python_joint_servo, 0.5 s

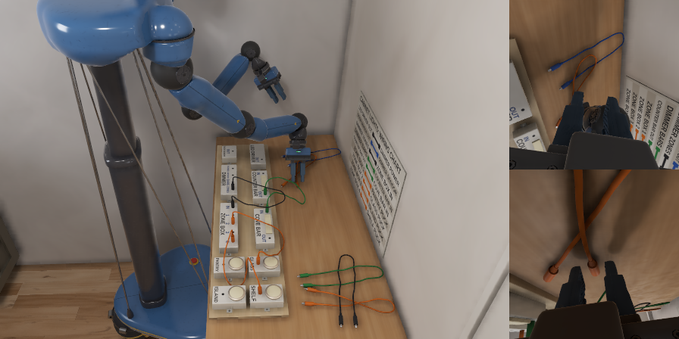R joints -31 36 41 -25 -101 -47, 520 -65 26, -12 -56 -82, 98 -21 0, 25. L joints 1 6 133 12 -108 71, 502 176 263, 50 -20 -84, 76 -37 54, 25. Torso joints 788. Base. Camera 60 -1320 1059, 18 78 -60, 98 -22 1
right.servo_j([-0.534, 0.627, 0.707, -0.444, -1.760, -0.817])
right.gripper.move(0.025)
left.servo_j([0.012, 0.105, 2.326, 0.213, -1.890, 1.239])
left.gripper.move(0.025)
torso.move(0.788)
base.move(0.000, 0.000, 0.000)

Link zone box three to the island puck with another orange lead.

right.servo_j([-0.526, 0.619, 0.692, -0.445, -1.736, -0.815])
right.gripper.move(0.000)
